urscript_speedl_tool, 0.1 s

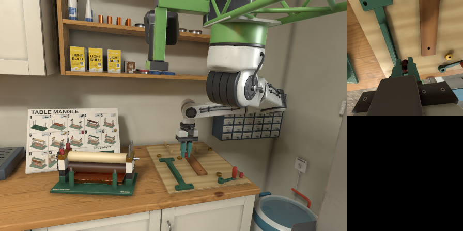R 80 414 957, 0 100 0, 96 0 28, 16. Base. Camera 1423, 1 23 97, 100 -6 0

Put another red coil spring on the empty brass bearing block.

speedl(in_tool([0.105, -0.193, -0.105, 0.00, 0.00, 0.00]), a=5)
rq_move(231)
set_base([0.000, 0.000, 0.00])
